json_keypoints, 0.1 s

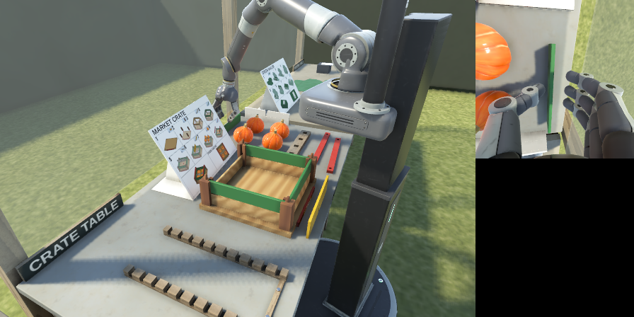R 724 -88 98, 16 5 -99, 95 26 16, 37, tips 0 -31 176, 30 29 178, 0 29 178, -30 29 178. Base. Camera -271 939 677, 57 -65 -51, -76 -65 -2
{"arm": {"points": [705.2, -94.1, 216.3, 697.1, -95.8, 93.3, 751.0, -81.0, 102.6], "thumb": [0.0, -30.9, 176.0], "index": [30.3, 28.9, 178.3], "middle": [0.0, 29.0, 178.1], "ring": [-30.3, 29.1, 178.0]}, "base": [0.0, 0.0, 0.000]}

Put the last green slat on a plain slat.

{"arm": {"points": [703.5, -94.3, 206.8, 696.2, -96.1, 83.7, 750.6, -81.3, 93.5], "thumb": [0.0, -31.3, 176.1], "index": [30.3, 29.0, 178.2], "middle": [0.0, 29.9, 177.9], "ring": [-30.3, 29.1, 177.9]}, "base": [0.0, 0.0, 0.001]}
